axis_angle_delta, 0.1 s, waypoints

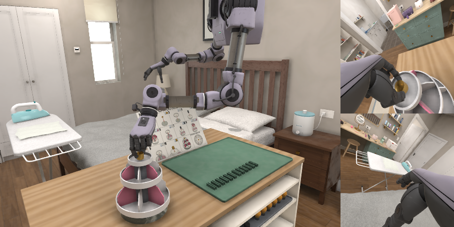R 439 -412 404, 19 2 -98, 98 -7 19, 96, tips 15 -12 123, 26 105 124, 5 106 125, -16 106 122, -40 102 103. L 442 404 237, -1 0 -100, -38 -92 1, 13, tips 15 -27 124, 22 -65 125, 5 -44 67, -11 -40 59, -27 -38 54. Base. Camera 318 1201 603, 1 -96 -26, -100 0 -4

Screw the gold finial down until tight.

right position: 0.0 0.0 0.0; rotation: -0.52 0.41 0.75 0.2; thumb: 0.0 0.0 0.0
left position: 0.1 0.1 0.0; rotation: -0.02 -0.03 -1.00 18.6; gripper: 0.0; thumb: 0.0 -0.7 -0.1; index: -0.1 0.7 -0.2; middle: 0.0 0.0 -0.2; ring: 0.0 0.0 -0.2; little: 0.0 -0.1 -0.1
base: 0.0 0.0 0.0
